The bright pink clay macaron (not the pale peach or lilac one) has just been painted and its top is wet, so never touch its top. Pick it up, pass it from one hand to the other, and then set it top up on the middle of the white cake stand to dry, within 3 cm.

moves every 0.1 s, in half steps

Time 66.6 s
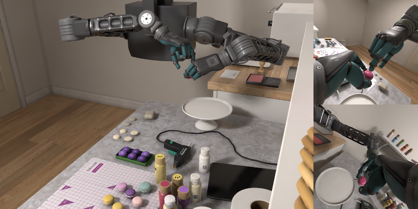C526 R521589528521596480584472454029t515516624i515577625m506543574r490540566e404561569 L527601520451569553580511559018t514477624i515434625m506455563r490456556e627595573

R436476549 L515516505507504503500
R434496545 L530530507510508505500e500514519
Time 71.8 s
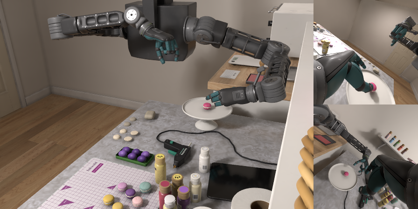C526 R507588537521596480584472453029t515516624i515577625m506543574r490540566e389561578 L551622513459548577590508543036t515488624i515419625m506456574r490460566e625595567

hold
hold
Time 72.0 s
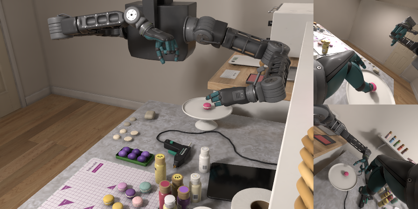C526 R507588537521596480584472453029t515516624i515577625m506543574r490540566e389561578 L551622513459548577590508543036t515488624i515419625m506456574r490460566e625595567

hold
hold
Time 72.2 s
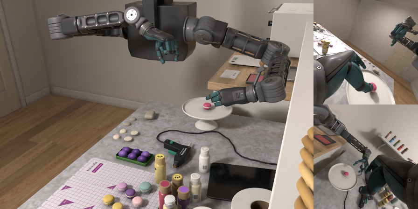C526 R507588537521596480584472453029t515516624i515577625m506543574r490540566e389561578 L551622513459548577590508543036t515488624i515419625m506456574r490460566e625595567

hold
hold
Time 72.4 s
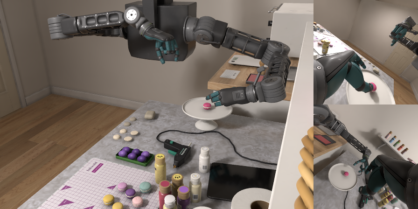C526 R507588537521596480584472453029t515516624i515577625m506543574r490540566e389561578 L551622513459548577590508543036t515488624i515419625m506456574r490460566e625595567

done
